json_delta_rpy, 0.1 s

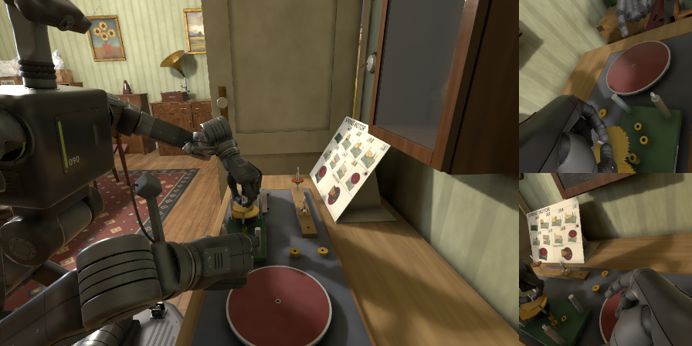R 495 -242 146, -11 81 -57, 99 14 0, 47, tips 15 4 124, 16 89 125, 6 44 74, -10 40 66, -22 39 60. L 506 -20 111, 6 -6 -100, -71 70 -8, 0, tips 18 -36 106, 20 -53 108, 6 -44 64, -10 -42 57, -22 -41 52. Base. Camera 568 -627 431, -3 94 -35, 100 2 -3

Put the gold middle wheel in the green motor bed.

{"left": {"position": {"x": 0.4, "y": -0.1, "z": -0.7}}}
